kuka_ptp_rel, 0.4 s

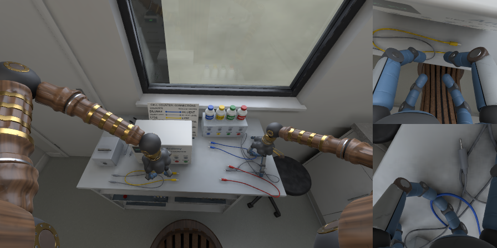R joints 67 75 -123 90 72 -59 -53, 593 -469 830, 0 0 -100, 9 100 0, 0, tips 0 -8 162, 138 0 164, 0 9 162, -139 0 163. L joints 36 96 -129 136 58 -62 -109, 434 138 988, 9 1 -100, 80 -60 6, 56, tips 0 38 179, 38 0 179, 0 -38 179, -38 0 179. Torso joints 501. Base. Head 0 50. Camera 113 -1 1741, 64 0 -77, 0 -100 0

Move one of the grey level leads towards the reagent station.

R: PTP_REL {A1 0.89, A2 1.76, A3 1.10, A4 2.77, A5 0.65, A6 -1.54, A7 0.78}
R: SET_index({index_x -2.4, index_y -0.1, index_z 2.0})
R: SET_ring({ring_x 5.9, ring_y 0.0, ring_z 3.4})
L: PTP_REL {A1 0.06, A2 -0.02, A3 -0.05, A4 0.11, A5 -0.16, A6 -0.04, A7 0.10}
L: GRIP(56.0)
